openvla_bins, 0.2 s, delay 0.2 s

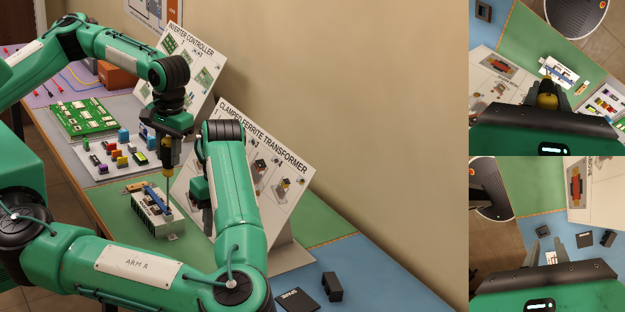R -36 146 1251, -6 87 49, 86 -20 46, 30. L -154 2 1420, -6 87 49, -80 -33 49, 32. Camera 922, 6 -87 -49

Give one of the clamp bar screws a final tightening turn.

128 128 128 128 128 128 69 126 119 129 128 123 127 0
